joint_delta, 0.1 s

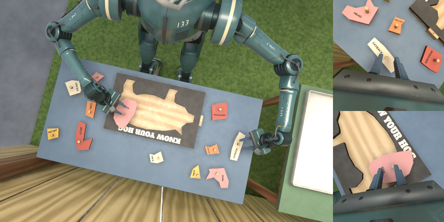R joints 42 51 -55 109 -106 64 -26, 452 -151 72, 19 49 -85, 94 -33 3, 31. L joints 37 70 -40 70 -76 71 -70, 483 477 80, 27 -43 -86, -85 -53 0, 31. Torso joints 462. Base. Camera 500 84 1245, -8 -1 -100, -23 97 1

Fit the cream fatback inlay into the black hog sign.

R509484489501437510563500 L500500500501500500501500 B500500500
